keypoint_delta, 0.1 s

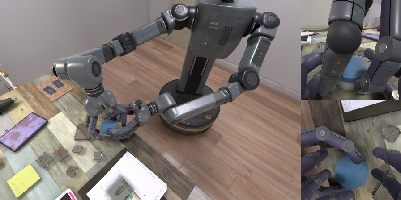R -143 564 319, 16 96 -22, -80 0 -60, 80, tips 22 -50 176, 22 49 176, -22 50 176, -22 -50 176. L -148 573 335, -91 10 -40, -40 -1 91, 46, tips 22 33 176, 22 -32 176, -22 -38 177, -22 38 177. Camera 609, 3 77 64, 100 -4 0

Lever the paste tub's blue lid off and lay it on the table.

R501507498504501503496501497t500499500i500501500m500500500r500500500 L500501500498499504502499495t500500500i500499500m500516497r500485497
